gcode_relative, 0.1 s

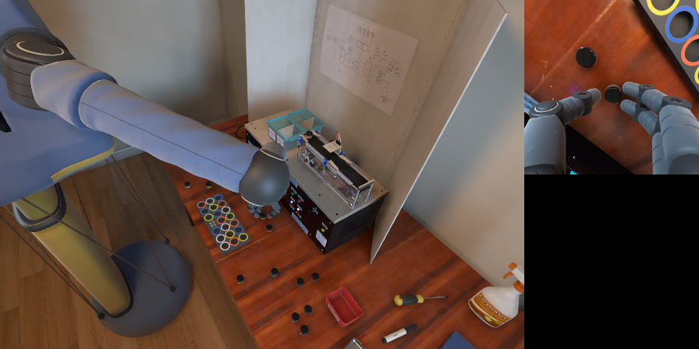R 586 -430 34, 0 0 -100, -61 79 0, 31, tips 0 -28 176, 15 26 178, -15 26 178. Base. Camera 91 -1060 1077, 43 56 -71, 80 -60 1

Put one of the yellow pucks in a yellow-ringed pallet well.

G91 G1 X-0.3 Y0.0 Z-0.5 A0.0 B0.0 C0.0 S31.4
